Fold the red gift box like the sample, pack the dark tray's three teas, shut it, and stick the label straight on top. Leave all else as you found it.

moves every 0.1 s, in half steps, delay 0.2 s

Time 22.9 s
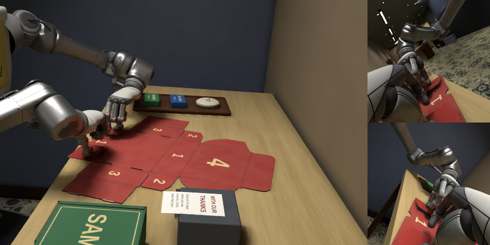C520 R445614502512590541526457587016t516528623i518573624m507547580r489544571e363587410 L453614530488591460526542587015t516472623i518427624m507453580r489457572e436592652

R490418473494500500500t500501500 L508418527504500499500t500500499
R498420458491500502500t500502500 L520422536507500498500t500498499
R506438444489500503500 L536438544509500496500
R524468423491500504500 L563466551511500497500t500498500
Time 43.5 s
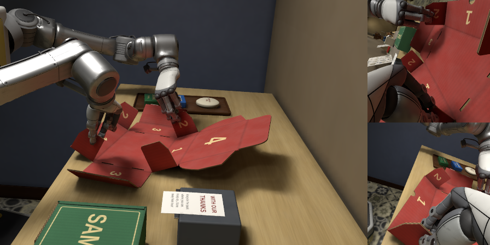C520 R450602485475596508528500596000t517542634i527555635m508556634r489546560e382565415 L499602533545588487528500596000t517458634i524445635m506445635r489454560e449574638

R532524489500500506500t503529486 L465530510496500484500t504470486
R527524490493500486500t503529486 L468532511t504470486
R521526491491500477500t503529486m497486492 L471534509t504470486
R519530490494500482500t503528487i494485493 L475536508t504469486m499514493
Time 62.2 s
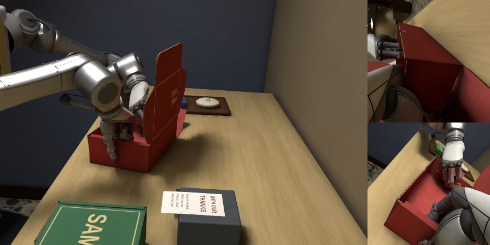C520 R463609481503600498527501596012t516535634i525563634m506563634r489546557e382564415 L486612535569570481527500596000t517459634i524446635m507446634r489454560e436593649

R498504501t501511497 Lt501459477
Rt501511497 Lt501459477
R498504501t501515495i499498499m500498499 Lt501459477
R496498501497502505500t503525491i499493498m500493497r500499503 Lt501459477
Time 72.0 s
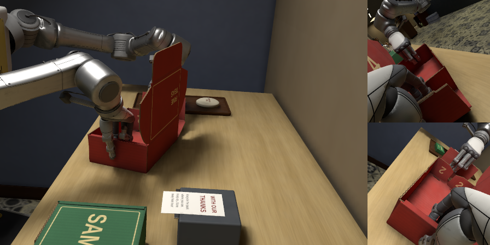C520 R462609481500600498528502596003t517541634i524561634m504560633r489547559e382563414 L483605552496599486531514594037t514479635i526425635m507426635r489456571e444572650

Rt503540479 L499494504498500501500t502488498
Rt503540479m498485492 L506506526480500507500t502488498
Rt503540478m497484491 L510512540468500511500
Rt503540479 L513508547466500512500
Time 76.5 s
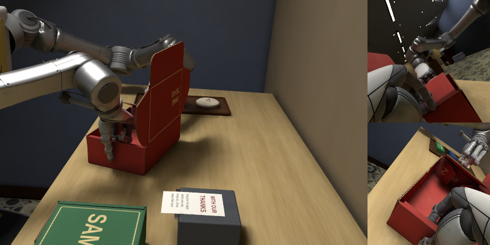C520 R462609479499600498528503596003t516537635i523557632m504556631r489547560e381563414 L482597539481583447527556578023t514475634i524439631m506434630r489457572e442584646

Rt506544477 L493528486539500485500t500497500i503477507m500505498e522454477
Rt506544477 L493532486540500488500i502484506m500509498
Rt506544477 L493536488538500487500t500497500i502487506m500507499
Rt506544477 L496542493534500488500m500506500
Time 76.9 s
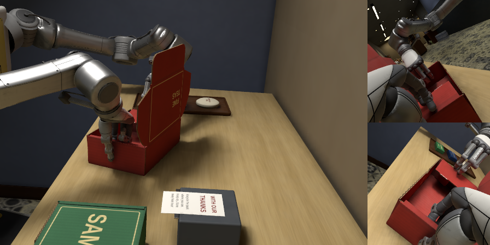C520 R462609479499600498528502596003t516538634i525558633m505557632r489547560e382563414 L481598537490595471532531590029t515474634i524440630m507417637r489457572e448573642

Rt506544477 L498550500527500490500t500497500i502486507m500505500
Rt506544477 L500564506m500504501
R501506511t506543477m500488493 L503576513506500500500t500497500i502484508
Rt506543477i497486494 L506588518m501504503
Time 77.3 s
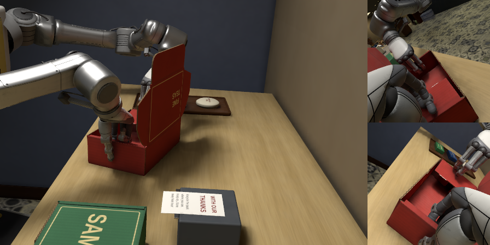C520 R462609479500600498528502596003t517538634i525558633m506557632r489547560e382563414 L480598535497600491534509594020t515471634i523446627m506423634r489457572e451565636

R505502503500500500500t506542478 L505504503502500500500t500503500i503476511m501502504
Rt506542477 L506494501i504469515
Rt506542478i498485493 L504502501498500500500i503470511
Rt505541478i498484492m499486492 L497504505i500496501m500499500
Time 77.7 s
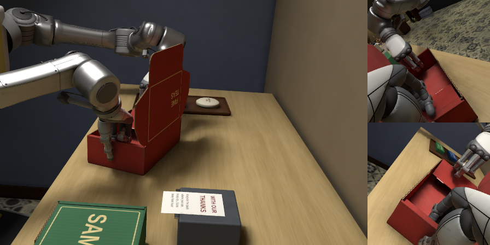C520 R462609479500600498528502596003t517539634i524559633m506558632r489547560e382563415 L480598534498600493534507594017t515471635i523447626m507428636r489457572e452565636

Rt505541478 Li499505499
Rt505540478 Lm500499499
Rt505540479 Lt500498499
Rt505540479 Li500501500
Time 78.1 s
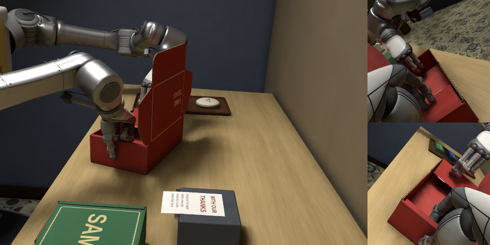C520 R463609480500600498528502596003t517540634i522560633m506559632r489547560e382563414 L481599535498600492534508594032t515474635i526423636m507427636r489457572e451566636

Rt505540479
Rt505540479 L500502500498500501500t500499500i500504500m500504500
Rt505540479 L500504498495502503500t500501500i500499500m500498500
Rt504540479i500483492 L501508496493502502500i500497500
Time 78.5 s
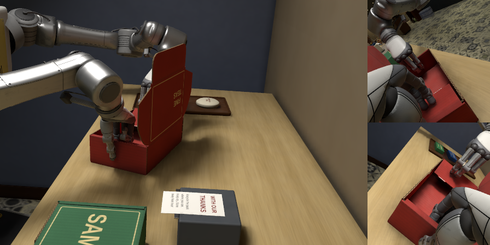C520 R463609480500600498528502596003t517540634i522560633m506559633r489547560e382563414 L481599535498600492534508594031t515473634i525426635m507426635r489457572e451566636

Rt504540479 L503510495493502502500t500499500i500498500
Rt504540479 L503510497498502501500
Rt504540479i496484493 L500508498507500498500t500497500
Rt504540479 L496510499514500495500t501492498i500503499m499503499r500500498
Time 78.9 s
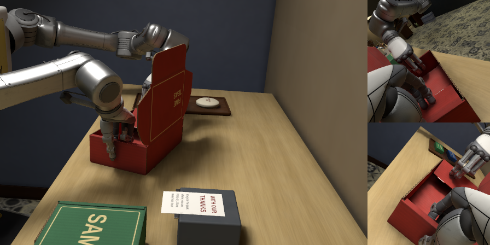C520 R463609480500600498528502596003t517540634i526560634m506559632r489547560e382563414 L481600534496599487535513593034t514475634i525425635m507424635r489457572e451568636

Rt504540479 L496510499516500494500t500493498r500500497
Rt504539479m499485491 L498514500t500494499i500503500m500504500
Rt504539479i497483492 L500512500t500494499i500503499m500504499r500499498
Rt504539479 L500514502498500500500t500494499i500504499r500499498
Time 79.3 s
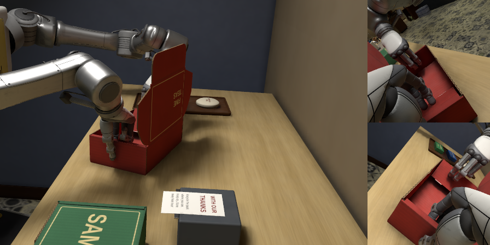C520 R463609480500600498528502596003t517541634i525560634m506559633r489547560e382563414 L481602534499600496535504593028t515471633i525427635m506426634r489457569e452566634

Rt505539479m496484491 L498514501t500492498i499504499m500503499
Rt505540480 L498514501496500501500t500491498m500503500r500500499
Rt505540479 L500514502t499491498r500500499e497506503
Rt505539479 L500514502498500501500t499490498i500503500m500502500r500500498
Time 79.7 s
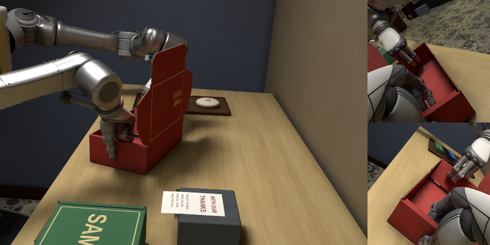C520 R463609480500600498529502596003t517540634i527560634m507559632r489547560e382563414 L481605534499600495535505593023t515469633i525431634m507430633r489456567e452568634

Rt505540479m500485491 Lt499489498i500504500m500503500
Rt505540479 Lt499488497i500505499m500504499r500499498
Rt505540479 Lt499487497i500505499m500504499r500499498
Rt505540479 Lt499489497i500504499r500499497
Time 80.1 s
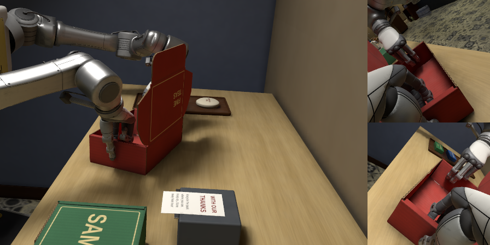C520 R462609480500600498529502596003t517540634i527560634m506559632r489547560e382563414 L482606535498600494535506593017t516466633i525433634m507432634r489456565e451568635

Rt505540479 Lt498494499i500501500m500500501
Rt505540479 Lt497496499i500500501r500499498
Rt505539479 L497510497t499498500i499500500r500500499
Rt505539479i495483492 L498522500t500502501i500497501m500498501r500501504
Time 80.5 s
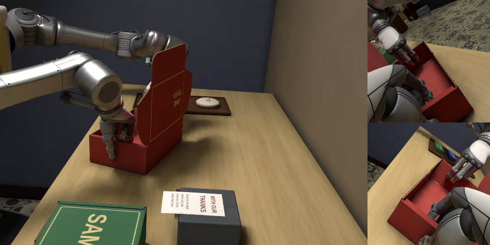C520 R462609480500600498529502596003t517540634i527560634m506559632r489547560e382563414 L482606535498600494535506593016t516466633i525434634m507433634r489454562e451568635

Rt506539479 L498530501r500504508
Rt506539479 L500532502t500501501i501498501r500502509
Rt506539479i498482491 L499534504502502500500t501495499i500502499m500502499r500501508
Rt505539480 L499538504506502501500t501489497i499505498m500505498r500499505
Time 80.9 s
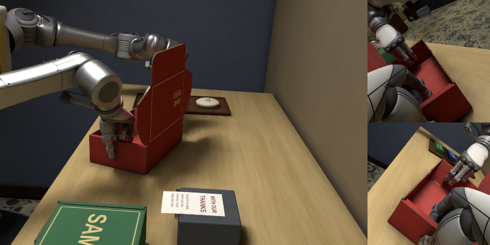C520 R462609480500600498528502596003t517540634i524560634m506559632r489547560e382563414 L482609534499600493535507593023t515469634i525430636m507431635r489456563e451570635

Rt505539480 L499538504510500502500t501484496i499507498m500507498r500499502
Rt505539480i496482492 L499530504512500503500t502481494i499508498m499508497r500499501
Rt505539480 L499520506512500503500t503469488i498514495m499514494
Rt506539480 L500506506512500501500t505460481i497519493m499518492r500500502
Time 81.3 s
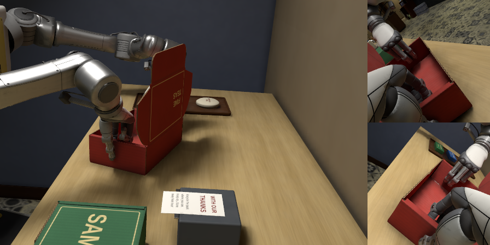C520 R462609480500600498529502596003t517540634i526560634m506559632r489547560e382563414 L482610534502600496536503593019t516468634i525432635m507432634r489455560e451570634

Rt506539479 L500492508512498501500t505460481i497519493m499519492r500500501
Rt506539479 L500480508513498499500t505460481r500499500
Rt506539480 L500478506t505461481
Rt506539480i495482491 L500484506504500499500t505461480
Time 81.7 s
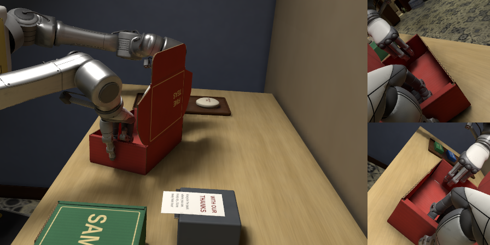C520 R463609480500600498529502596003t517540634i527560634m506559632r489547560e382563414 L482609535502600503536496593015t516465634i524434634m506434634r489454560e452567632

Rt506539480 L500494506497498503500t505461480
Rt506539480 L502498509488498507500t504462480r500501500
Rt506539480 L504500509479498509500t504462480
Rt506539480i493482491 L505498512477498511500t504461480
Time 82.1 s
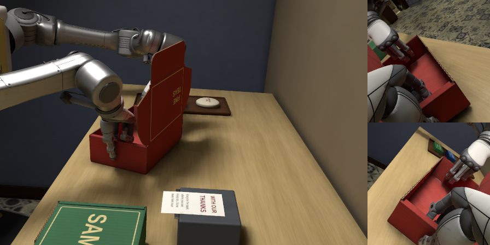C520 R463609480500600498529502596003t517540634i528560633m506559632r489547560e382563414 L482607535503600504537495593013t516465634i524435634m506435634r489452560e453565632

Rt506539480 L504498509481496510500t504461480
Rt506538480i494481491 Lt504461480
Rt506538481m499484491 Lt504461480m500514492
Rt506538481 Lt504461480
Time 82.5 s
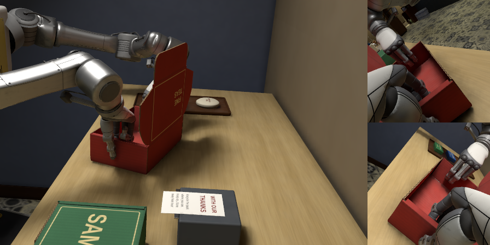C520 R463609480500600498528502596003t517541634i524561634m506560633r489547560e382563414 L482608536498600492537508592013t516465634i524436634m506436634r489452561e451570636

Rt506537481 Lt504461480
Rt506538480m496483490 Lt503463482i499514495m498513493
Rt506538480 L502498500t503466484i499512495m498511494
Rt506538480 L500498500500498502500t501483494i499506498m500506497r500501500
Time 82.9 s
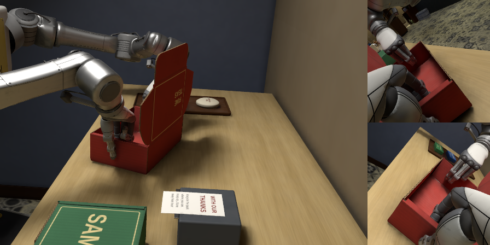C520 R463609480500600498528502596003t517541634i521560634m509560632r489547560e382563414 L482608536498600492537508593013t516465634i524436634m508436634r489452561e451570636

Rt506538480 L499500498t500499500i499500500m501500500r500500501
Rt506538480 L499500498501498502500t500500499i500499500r500500501
Rt505538480 L499502498t500500499i500499500m500499500
Rt505538480i502481490 L497506497
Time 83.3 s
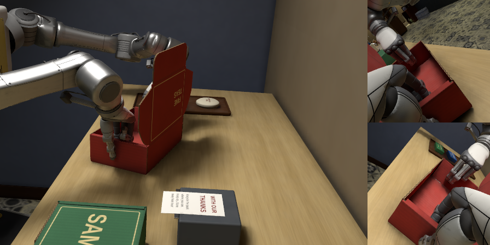C520 R463609480500600498528502596003t517541634i520560633m507560632r489547560e382563414 L482608535499600492537508593016t516467634i524435634m507435634r489452561e451570636

Rt505538480 L497518497500498500500t500501500i500499500m500499500
Rt505538480 L498526500t500499500i501497501m499499501r500504510
Rt505538480i502481490 L498534501502500500500t501493499i501500500m499501500r500504510
Rt505538480 L498538501506500501500t501486497i500504499m499505498r500502507
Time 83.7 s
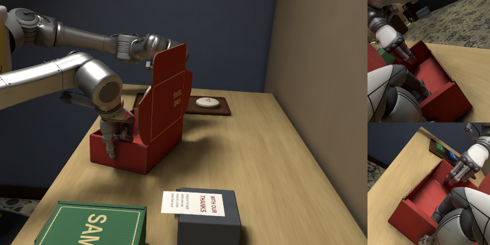C520 R462609480500600498528502596003t517541634i519560633m507559632r489547560e382563414 L482609535499600493536507593020t515470634i524433634m507434634r489453560e451571635

Rt504537481i499481491m498483490 L498538501512500501500t502481495i499507498m500508497r500500504e506500485
Rt505538480i492485493 L498526501516500502500t503472490i499511496m500511495r500500503
Rt505539480i491486494 L499510504514500502500t503468487i498513495m499513494r500500503
Rt505539480i492485493m500485491 L499496506512500501500t504468487m499514494r500500502
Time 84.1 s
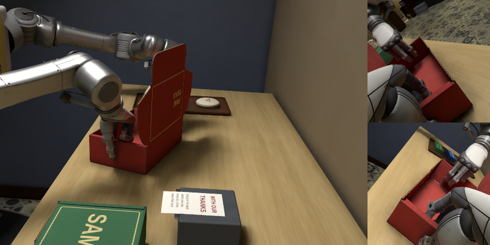C520 R462609480500600498529502596003t517540634i532559633m506558632r489547560e382563415 L482610535503600496536502593017t516467634i525434634m507435634r489454559e451570635

Rt505538480i495482491 L500482508512500501500t503468487r500499501
Rt505538480 L500476506510500501500t503469487
Rt505538481 Lt503470487i499513495
Rt506538481i492483492 L499494506497498503500t503470487r500501500
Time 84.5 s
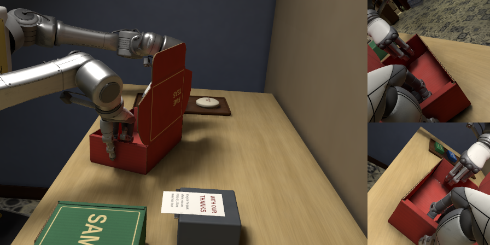C520 R463609480500600498528502596003t517541634i529561633m505559632r489547560e382563414 L482608535503600504536495593014t516465634i524435634m507435634r489453560e453566632

Rt506538480 L502498509488498507500t503471487
Rt506538481i494481491 L503498511481498510500t503470487
Rt506537481i498480491 L503500511477498511500t503470487
Rt505537481 L502498509481498510500t503470487
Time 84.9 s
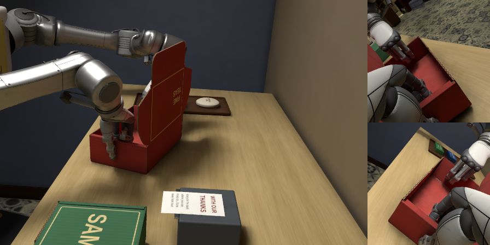C520 R462609480500600498528502596003t517541634i523561633m505560632r489547560e382563414 L482607535501600500537499593014t516465634i525435634m507436634r489453560e452566633

Rt505537482 Lt503469487i498512496
Rt505537481 Lt503467486i498514495m499515493
Rt505537481 Lt503467486
Rt505537481 Lt503467486
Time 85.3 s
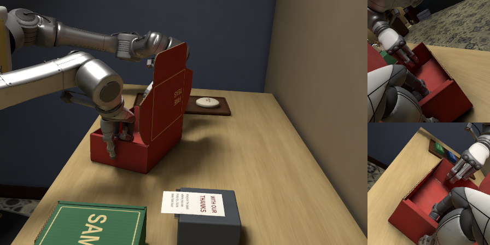C520 R463609480500600498528502596003t517541634i524561634m505560632r489547560e382563414 L482607536498600491536509593013t516465634i525436634m507436634r489453560e451570636

Rt505537481i497480490 L501506504500498502500t502473490i498511497m498512495
Rt505537481 L500518502502498500500t502478493i498508498m498510496
Rt505537482i495481491 L500526502506500501500t501481494i498507498m499509496
Rt505537481i492482491 L500528502508500500500t501484495i499506498m500508497
